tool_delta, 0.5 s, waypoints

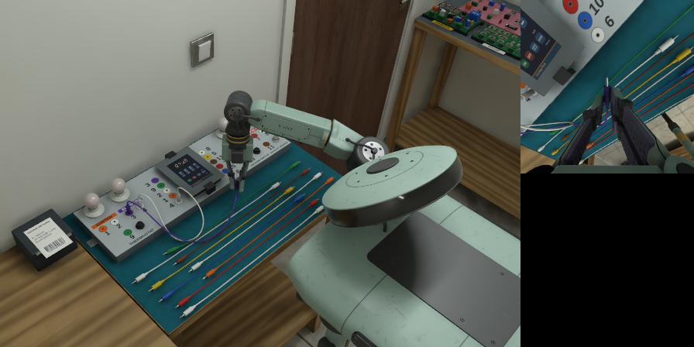R -15 1155 1129, 0 99 -15, 100 0 1, 12. Base. Camera 2112, 3 70 71, 100 -5 0

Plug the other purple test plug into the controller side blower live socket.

R480484497487484441498 B500500500
